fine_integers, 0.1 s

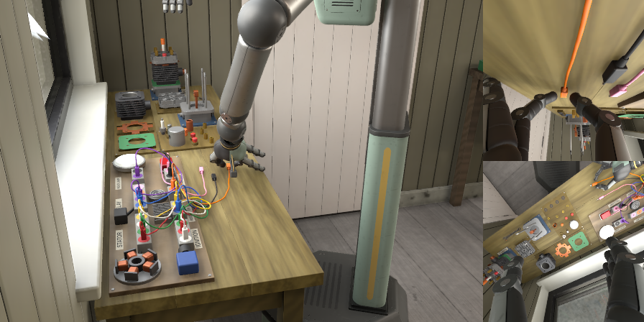R 546 40 454, 0 0 -100, 0 100 0, 126, tips 0 -75 145, 23 74 147, 0 74 147, -23 74 147. L 345 245 23, 21 -61 -76, 95 30 2, 19, tips 0 19 145, 23 -98 133, 0 -18 147, -23 -101 130. Base. Camera -33 1587 686, 22 -88 -43, -97 -24 -1
54579,4026,45449,-3,-31398,39,12610,0,-7530,14509,2303,7362,14674,0,7362,14675,-2303,7362,14675,34520,24481,2256,14900,20253,-5261,1923,0,1923,14523,2303,-9830,13295,0,-1770,14667,-2303,-10150,13023,0,0,0

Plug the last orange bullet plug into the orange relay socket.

54602,3968,45438,-11,-31399,22,12610,0,-7528,14510,2303,7361,14675,0,7361,14675,-2303,7361,14675,34580,24413,1350,14817,20135,-5293,1911,0,1885,14516,2303,-10231,12906,0,-1784,14662,-2303,-10309,12868,2,1,-1
